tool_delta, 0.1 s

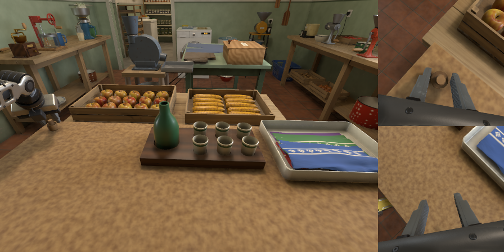R 343 231 167, -36 91 22, 54 0 84, 46. L -507 346 570, -22 85 48, 91 0 42, 35. Base. Head 15 33. Camera 1164, 0 54 84, 100 0 0

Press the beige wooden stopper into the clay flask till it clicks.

L502500498 B500500500
